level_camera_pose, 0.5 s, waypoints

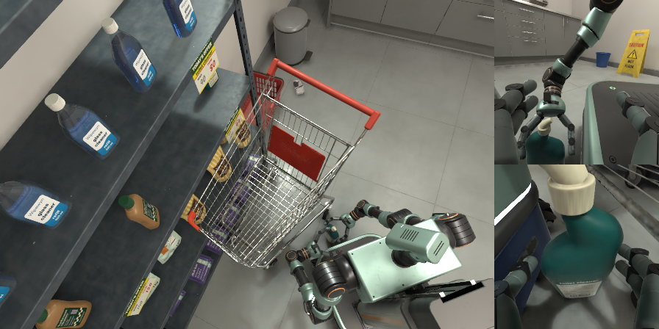R 255 1862 387, -73 52 -43, -51 0 86, 103, tips 0 -61 146, 12 60 147, -12 60 147. L 226 1672 305, 91 1 41, 41 0 -91, 102, tips 0 60 145, 12 -59 147, -12 -59 147. Camera 1987, -12 90 41, 99 13 0
R564966347427552457449500586103t500500500i500500500m500500500 L557918326591501541541500409102t500500500i500500500m500500500

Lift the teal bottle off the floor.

R563966346427552457449500586077t500513500i500487500m500487500
